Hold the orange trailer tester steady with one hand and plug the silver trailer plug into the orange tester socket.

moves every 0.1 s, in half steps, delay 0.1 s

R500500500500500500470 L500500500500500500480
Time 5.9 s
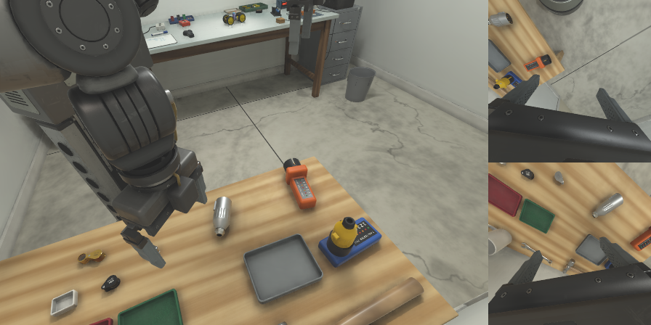C543 R468583300500600500540500592110e415505275 L530551408500600500540500592110e496479459

R500500500500496500500 L499502498500504500500
R500500500503488501500e497482503 L498504496500510500500
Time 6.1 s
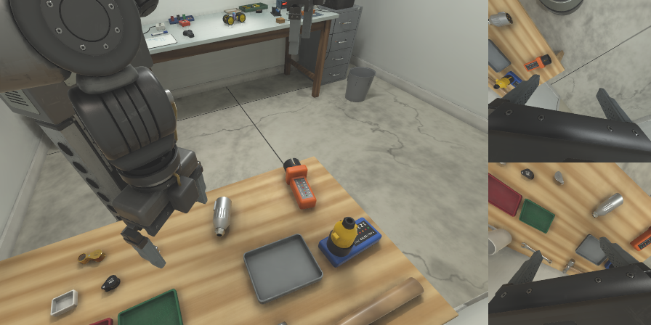C543 R468583300500600500539500592104e415505275 L530551408500600500540500592108e496479459

R499500503505472502500e496470506 L499508492500522500500e492486490
R499498503509456501500e495462509 L499512487500534500500e485476485
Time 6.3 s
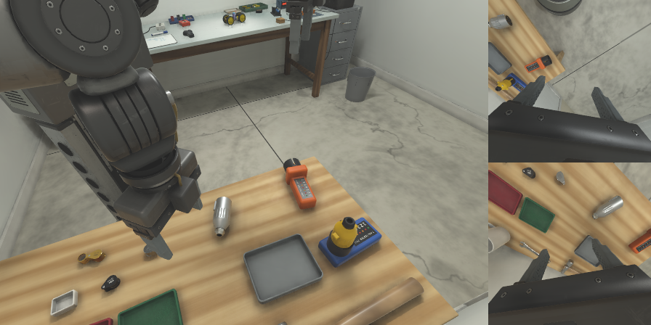C543 R468583300500600501534499594080e415504275 L530552408500600500545500589090e496479459

R498500505512442502500e496462510 L500514483500548500500e485480480
R500500504515428500500 L500518478500558500500e491494478
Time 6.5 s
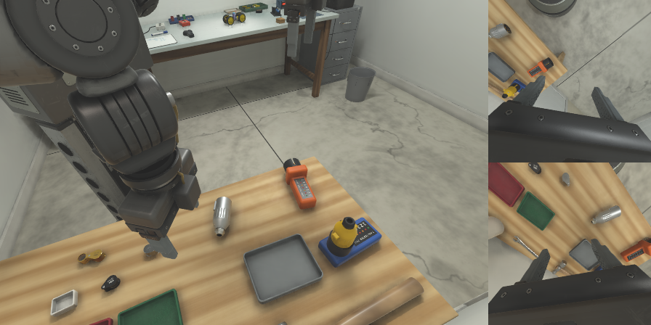C543 R468583301499600504517496599080e415500276 L530554406500600500557500582090e494477457

R500500504517420500500 L501522476500564500500e495502476
R500500504518416497500 L503524475500564500500e500508478
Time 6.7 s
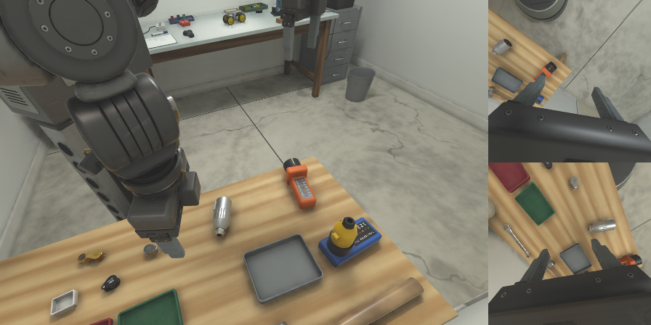C543 R468583301496600509489491599080e414497277 L530556404500600500574500568090e493476455

R499502507519416494500 L500522474500564500500e502510478
R499502507522416491500 L499522477500566500500e499508477
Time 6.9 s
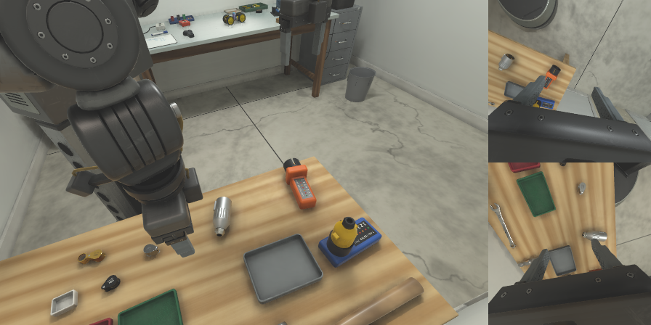C543 R468583302494599514460485591080e415496277 L530558401500600500587500549090e493477452

R499502509523416488500 L499524477500566500500e499510477
R501502508523418486500 L500522474499566498500e504516479
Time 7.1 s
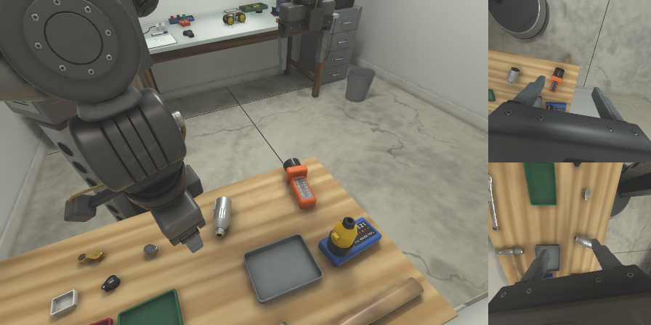C543 R468584303492598520435479573080e415496277 L530561399500600500597500526090e493478450

R501502508523420482500 L500522474500566500500e502514478
R502502510524420479500 L501524476500566500500e501514476
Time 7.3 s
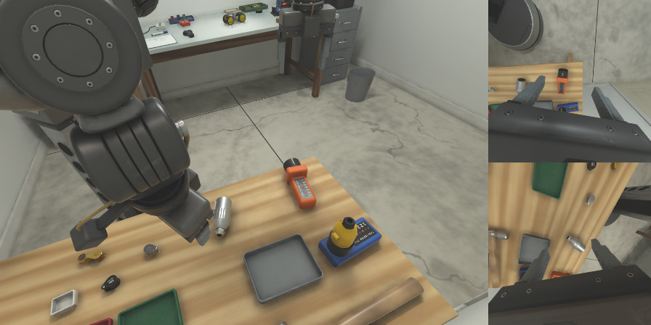C543 R468584303490596526415478549080e415496278 L530563396500600500600500502090e494479447

R502504510525420477500 L501524476500566500500e504522479
R502504510526420474500e501520493 L500522474500566500500e502522480
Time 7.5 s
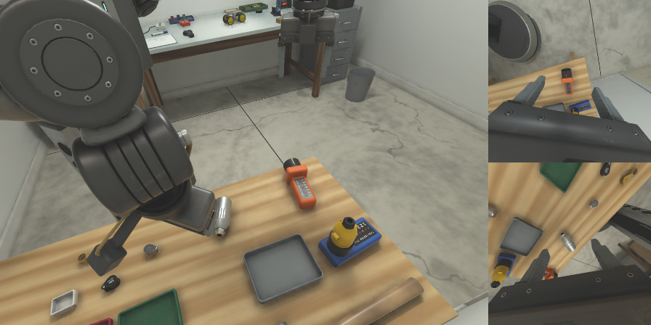C543 R468584305489594531404482520080e415496278 L530565393500600500598500479090e494481444

R503504512527422470500 L501524476500566500500e504522479
R502504510526424468500 L500522474500566500500e502520478
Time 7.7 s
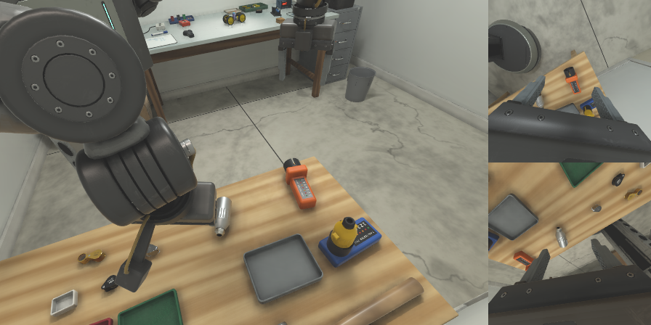C543 R469585306488592537401491491080e416497278 L530568391500600500590500456090e494483442

R503504512527424465500e497514493 L498524475500566500500
R503504514528426463500e499520492 L499522477500566500500e499518477
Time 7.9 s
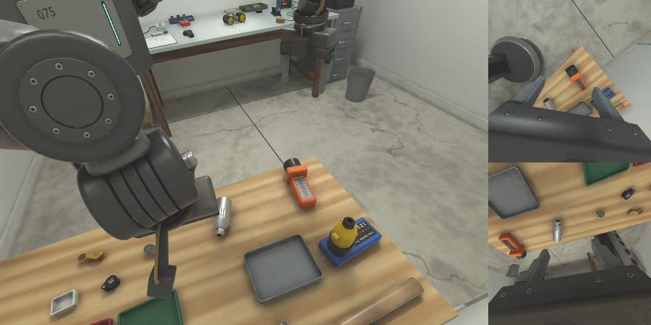C543 R469585307488590542407504464080e416498277 L530570388500600500577500436090e494485439

R503506514526430459500 L501522476500564500500e499520477
R503506512526430457500 L500524474498566501500e501524476
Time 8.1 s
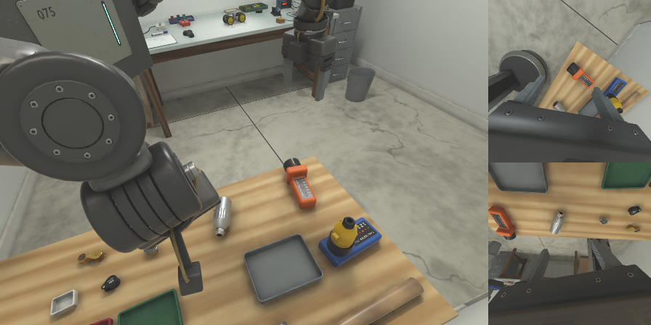C543 R469586308488587548421521442080e416501276 L530573386500600500559500420090e494487437

R503506514525432455500 L500524474500566500500e497522477
R504506516526432453500e496522491 L501522476499566498500e498522475
